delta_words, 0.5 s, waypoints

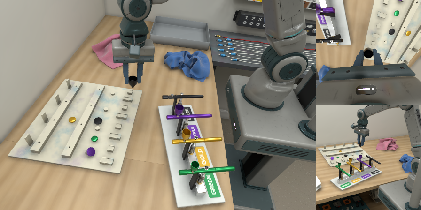R -42 386 501, 0 100 0, -98 0 -21, 27. Base. Camera 1341, 7 70 71, 100 -9 0

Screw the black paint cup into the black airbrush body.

R right 73 up 2 near 3 tipaway 1 ccw 55 tipright 1 close 27 B500500500
